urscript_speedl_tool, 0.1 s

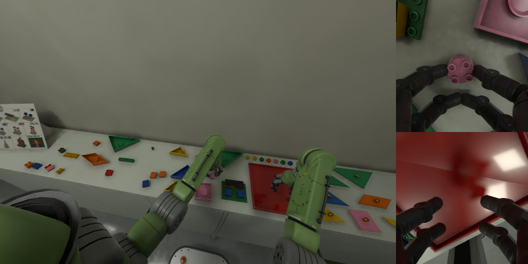R 397 635 256, -1 100 0, 74 0 -67, 44, tips 18 -30 146, 18 30 146, -18 29 146, -18 -29 146. L 74 697 389, 0 100 1, -99 0 -15, 25, tips 18 18 146, 18 -23 147, -18 -6 142, -18 5 141. Base. Camera 719, 0 70 72, 100 0 0

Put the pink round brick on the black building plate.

speedl(in_tool([0.000, 0.000, 0.000, 0.00, 0.00, 0.00]), a=5) # right
rq_move(167) # right
set_thumb([0.000, 0.000, 0.000]) # right
set_index([0.000, 0.000, 0.000]) # right
set_middle([0.000, 0.000, 0.000]) # right
set_ring([0.000, 0.000, 0.000]) # right
speedl(in_tool([0.001, 0.001, -0.017, 0.00, 0.00, 0.00]), a=5) # left
rq_move(235) # left
set_thumb([-0.006, 0.016, 0.010]) # left
set_index([0.000, -0.010, 0.005]) # left
set_middle([0.000, -0.010, 0.006]) # left
set_ring([0.000, 0.017, 0.012]) # left
set_base([0.000, 0.000, 0.00])
